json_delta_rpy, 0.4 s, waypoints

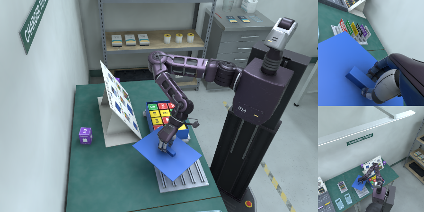R 407 -219 168, 0 1 -100, 99 -14 0, 15, tips 12 26 104, 19 53 105, 5 53 105, -8 36 47, -18 35 43. Base. Camera 1013 132 998, -63 -43 -65, -60 80 6

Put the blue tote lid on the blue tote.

{"arm": {"position": {"x": -0.4, "y": -0.6, "z": 0.5}, "grip": 0.00, "thumb": {"thumb_x": 1.5, "thumb_y": 18.9, "thumb_z": -6.9}, "index": {"index_x": -1.1, "index_y": -9.7, "index_z": -3.1}, "middle": {"middle_x": 0.3, "middle_y": -9.3, "middle_z": -4.4}, "ring": {"ring_x": -0.1, "ring_y": 0.2, "ring_z": -0.3}, "little": {"little_x": 0.2, "little_y": 0.0, "little_z": 0.0}}, "base": {"forward": -19.3, "left": 15.8, "turn_left": -14.0}}
